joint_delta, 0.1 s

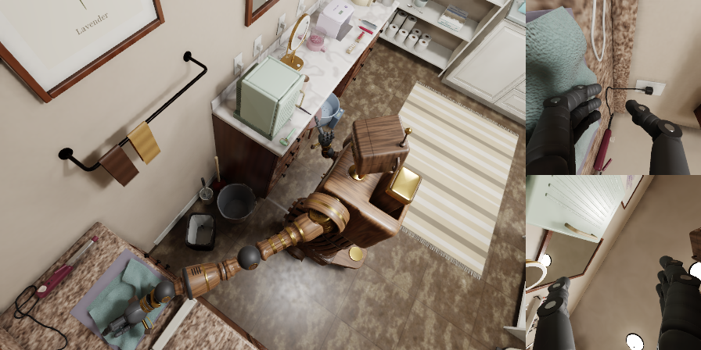R joints -40 16 136 13 59 -47, 314 -254 932, 44 9 90, -75 59 31, 126, tips 0 -75 145, 23 74 147, 0 74 147, -23 74 147. L joints 64 62 24 -7 -29 -149, 501 1051 930, 34 90 -26, 9 24 97, 35, tips 0 27 145, 23 -26 146, 0 -26 147, -23 -26 147. Torso joints 495. Camera 197 712 2105, 16 -40 -90, -82 -56 10

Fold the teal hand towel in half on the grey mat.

R499500500499500501500t500500500i500500500m500500500r500500500 L495504505521498488500t500500500i500499501m500500500r500500500
